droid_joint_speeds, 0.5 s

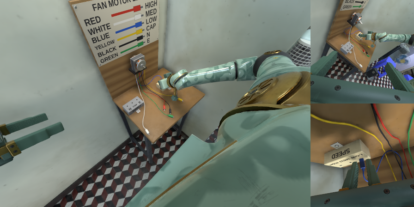R joints 27 76 -48 112 26 -54 96, 511 -451 55, 71 -20 -68, 27 96 0, 19. L joints 42 29 -22 125 -120 86 -26, 446 42 285, 13 -91 -38, -88 -28 38, 110. Torso joints 254. Base. Camera 156 -52 557, 43 -42 -80, -69 -72 0

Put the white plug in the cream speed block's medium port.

[0.21, 0.06, 0.01, 0.36, 1.04, -0.66, -0.19, 0.83, 0.00, 0.00, 0.00, 0.00, 0.00, 0.00, 0.00, 0.00, 0.000, 0.000, 0.000, 0.000]
